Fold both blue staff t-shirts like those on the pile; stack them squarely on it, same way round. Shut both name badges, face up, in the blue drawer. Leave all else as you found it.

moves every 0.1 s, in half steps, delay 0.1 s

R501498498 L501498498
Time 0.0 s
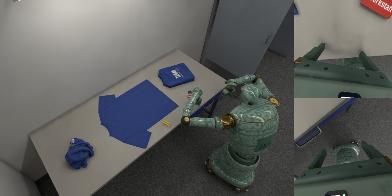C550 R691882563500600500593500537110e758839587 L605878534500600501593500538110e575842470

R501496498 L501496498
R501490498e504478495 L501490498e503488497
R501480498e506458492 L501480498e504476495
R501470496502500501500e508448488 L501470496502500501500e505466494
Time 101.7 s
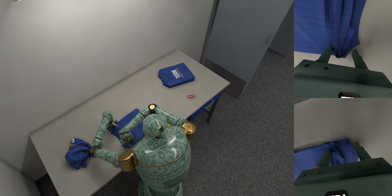C550 R453878436506600505423507436070e506808477 L415878475506600505423508436062e397840403

hold
hold
R501504498503500497500 L501504498504500495500
R502504501504500495492 L501506498509500489494
R503504503504500495500 L503506500
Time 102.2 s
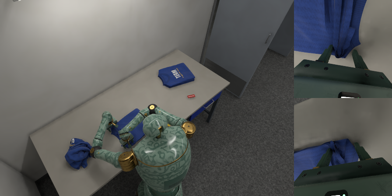C550 R453879436508599506423510437070e505808475 L415878475510599508424513437056e397841401

R505504504501500498490 L503504503503500497491
R507502504500500500490 L506504505501500498490
R507502504501500498490 L505502504500500500494
R506504505501500498493 L505502504
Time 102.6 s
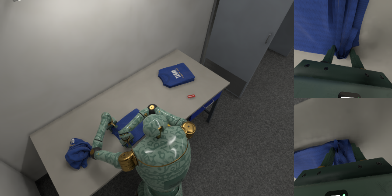C550 R454879437509599508423512437050e505807475 L416878476511599510424515437042e397842401

R506504505500500500490 L505504504498500499493
R506502505500500500500 L507504504e506510505
R506504505501500498490 L506504502500500500493
R509504505 L506504505
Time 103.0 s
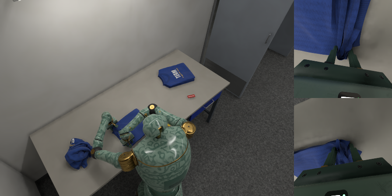C550 R455879438510599509423514437031e505807476 L417878477512599510424516437029e398843402

R507504504498500499490 L505504504500500500492
R508504506498500499490 L506504505
R508506506501500498490 L505506504500500500491
R508506506 L505506504
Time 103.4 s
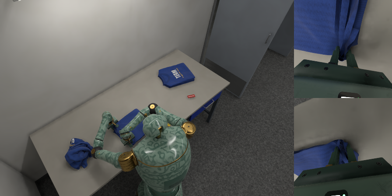C550 R456878439511599509424514437017e506806477 L418878478512599511424517437017e399843403

R509508505500500497491 L507508504500500500492
R509508508500500497500 L508508506
R509508508 L506510505498500499494
hold
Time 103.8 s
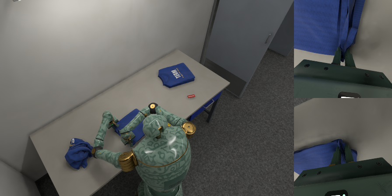C550 R457878440512599510424515437013e507806478 L419878479513599511424517437011e399843404

R506508502501500498494 L503510503500500500495
L503510503500500500495
L503510500500500500495
L503510500
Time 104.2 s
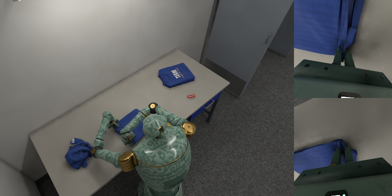C550 R458878441512599511424516437012e507806478 L419878479513598512424518437010e399843404

hold
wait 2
R505492504497500500500 L502494501497500500500
R505476504496500502500 L503478503496500502500
R506464502497500503500 L503468503496500505500
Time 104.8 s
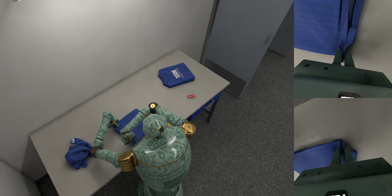C550 R458877441511599509424515437011e508804479 L419876479513599511424517437010e399841405

R503458500497498503500 L504460501496500505500
R503456500499498504500 L504456501498500506500
R504456501499500504500e512482510 L505456504499500507500
R506456502500500506500 L508454506499500507500
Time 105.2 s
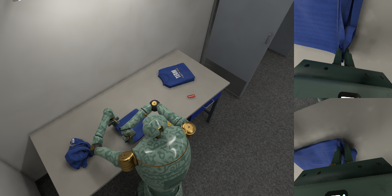C550 R459868441508599508424511437011e510799482 L420868480509599509424512437010e397834409

R507454504500500506500 L509452508499500507500
R506452505500500506500 L510452506499500507500
R507456504500500506500 L511454509500500506500
R506472502 L506472505502500504500
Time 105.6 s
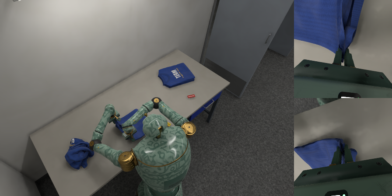C550 R460858442503600508423508437011e514794484 L422858481503600508423508437010e397826413

hold
L500498500
hold
hold
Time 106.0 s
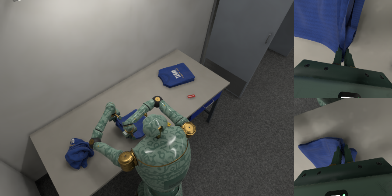C550 R460856443502600508423507437011e514793484 L423855482502600509423507437010e397825413

L501500498
hold
hold
R501500498
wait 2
L500496500
R503488497e502480494 L501486498e498472496
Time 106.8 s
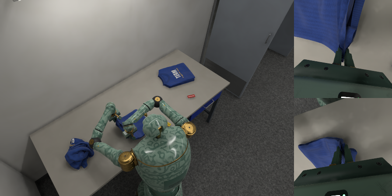C550 R460856443502600508423507437011e514793484 L423855482502600509423507437010e397825413

R501470496502500501500e507450485 L503468497e496438489
R501454496e511432481 L501452496502500501500e500422487
R503450497e511432481 L501450498e505426488
R502456501e511438483 L500458500e508434491
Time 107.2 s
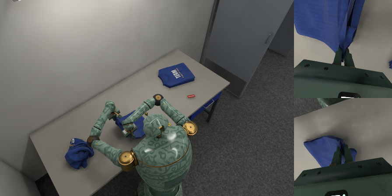C550 R460847442502600509423507437011e516780480 L423846482502600509423507437010e397810411

R499470502e507450485 L499470502e509450492
R500486500498500499500e503470490 Le505472497
Re501488496 L500500500
hold
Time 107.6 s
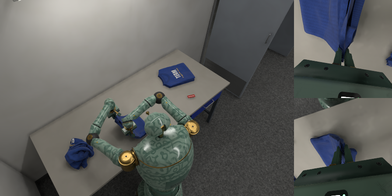C550 R460844442502600509423507437011e517773478 L423843482502600509423507437010e398803410

L500498500500500500500
L501496498
hold
hold
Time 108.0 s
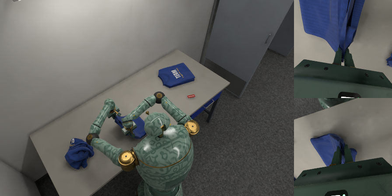C550 R460843442502600509423507437011e517773478 L423843482502600509423507437010e398803410

hold
hold
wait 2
R501484508502498504500 L502484510503498503500
R501468517505496507500 L506468521505498507500
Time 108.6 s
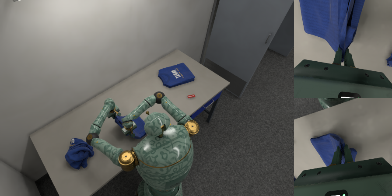C550 R460842443501600509423507436011e518772478 L423842483501600509423507436010e399802411

R506462521506496508500 L511460525505498510500
R506462521505498510500 L509462523507496511500
R504462519505498510500 L505464522508496509500
R504462519506496508500 L505462522506496508500
